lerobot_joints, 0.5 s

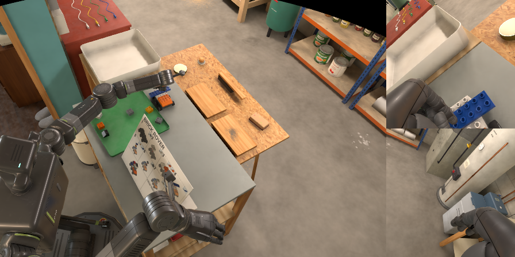R joints 128 21 -81 51 -97 94 -150, 604 -171 446, 0 0 -100, 100 0 0, 96, tips 15 -12 123, 21 106 124, 4 106 125, -13 107 122, -28 104 102. L joints 85 62 -70 46 42 -100 96, 451 713 84, 0 0 -100, 48 -88 0, 0, tips 21 -44 80, 15 -59 127, 6 -44 75, -10 -40 66, -22 -39 60. Torso joints 248. Base. Camera 531 -422 1298, 6 58 -81, 100 -3 6
{"right_j1.pos": 128.5, "right_j2.pos": 20.7, "right_j3.pos": -80.9, "right_j4.pos": 50.6, "right_j5.pos": -97.2, "right_j6.pos": 94.2, "right_j7.pos": -150.5, "right_grip.pos": 100, "right_thumb_x.pos": 14.9, "right_thumb_y.pos": -12.0, "right_thumb_z.pos": 123.1, "right_index_x.pos": 21.1, "right_index_y.pos": 105.6, "right_index_z.pos": 124.2, "right_middle_x.pos": 3.9, "right_middle_y.pos": 106.3, "right_middle_z.pos": 125.3, "right_ring_x.pos": -12.5, "right_ring_y.pos": 106.7, "right_ring_z.pos": 121.6, "right_little_x.pos": -28.1, "right_little_y.pos": 104.4, "right_little_z.pos": 102.2, "left_j1.pos": 84.7, "left_j2.pos": 61.9, "left_j3.pos": -70.4, "left_j4.pos": 45.8, "left_j5.pos": 42.2, "left_j6.pos": -100.2, "left_j7.pos": 96.4, "left_grip.pos": 0, "left_thumb_x.pos": 21.1, "left_thumb_y.pos": -43.9, "left_thumb_z.pos": 80.4, "left_index_x.pos": 15.5, "left_index_y.pos": -59.0, "left_index_z.pos": 127.2, "left_middle_x.pos": 5.9, "left_middle_y.pos": -43.6, "left_middle_z.pos": 74.6, "left_ring_x.pos": -9.9, "left_ring_y.pos": -40.2, "left_ring_z.pos": 66.2, "left_little_x.pos": -22.3, "left_little_y.pos": -38.5, "left_little_z.pos": 59.6, "t1.pos": 247.9, "forward.pos": 0.0, "left.pos": 0.0, "turn_left.pos": 0.0}

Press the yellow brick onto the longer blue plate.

{"right_j1.pos": 128.4, "right_j2.pos": 20.7, "right_j3.pos": -80.9, "right_j4.pos": 50.7, "right_j5.pos": -97.2, "right_j6.pos": 94.2, "right_j7.pos": -150.4, "right_grip.pos": 100, "right_thumb_x.pos": 14.9, "right_thumb_y.pos": -12.0, "right_thumb_z.pos": 123.1, "right_index_x.pos": 21.1, "right_index_y.pos": 105.6, "right_index_z.pos": 124.3, "right_middle_x.pos": 3.9, "right_middle_y.pos": 106.3, "right_middle_z.pos": 125.3, "right_ring_x.pos": -12.6, "right_ring_y.pos": 106.7, "right_ring_z.pos": 121.6, "right_little_x.pos": -28.2, "right_little_y.pos": 104.3, "right_little_z.pos": 102.2, "left_j1.pos": 85.0, "left_j2.pos": 61.8, "left_j3.pos": -70.4, "left_j4.pos": 45.8, "left_j5.pos": 42.0, "left_j6.pos": -100.5, "left_j7.pos": 96.3, "left_grip.pos": 0, "left_thumb_x.pos": 21.1, "left_thumb_y.pos": -44.5, "left_thumb_z.pos": 80.7, "left_index_x.pos": 17.0, "left_index_y.pos": -49.1, "left_index_z.pos": 125.2, "left_middle_x.pos": 5.7, "left_middle_y.pos": -43.4, "left_middle_z.pos": 74.2, "left_ring_x.pos": -9.9, "left_ring_y.pos": -40.2, "left_ring_z.pos": 66.1, "left_little_x.pos": -22.3, "left_little_y.pos": -38.5, "left_little_z.pos": 59.5, "t1.pos": 248.0, "forward.pos": 0.0, "left.pos": -0.1, "turn_left.pos": 0.0}
